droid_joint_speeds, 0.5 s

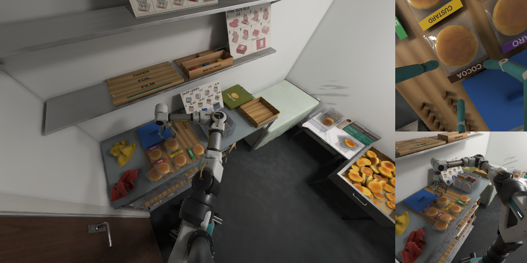R joints 64 85 -62 111 88 -92 32, 446 -528 125, -2 0 -100, 99 -13 -2, 90, tips 0 -51 199, 44 25 200, -45 25 200. Torso joints 391. Base. Head -68 56. Camera 17 -78 1054, 20 -51 -84, -93 -37 0

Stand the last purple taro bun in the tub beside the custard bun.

[0.13, -0.51, -0.19, -0.24, -0.18, 0.00, 0.93, 0.49, 0.000, 0.000, 0.000, 0.000, 0.000, 0.000, 0.000, 0.000, 0.000, 0.000, 0.000, 0.000, 0.000, 0.00, 0.00]
